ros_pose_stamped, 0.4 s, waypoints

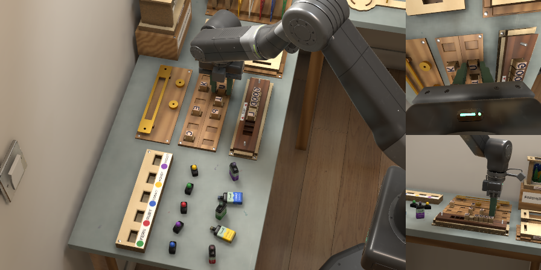R 637 -228 25, 0 0 -100, -99 -14 0, 30. Camera 250 849 1432, 22 -53 -82, -93 -36 -2
pose: {position: {x: 0.6374, y: -0.2279, z: 0.0253}, orientation: {x: -0.754, y: 0.657, z: 0.001, w: 0.001}}
gripper: {position: 0.0299}

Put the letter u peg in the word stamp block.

pose: {position: {x: 0.6382, y: -0.2286, z: 0.0252}, orientation: {x: -0.754, y: 0.657, z: -0.001, w: 0.001}}
gripper: {position: 0.0000}
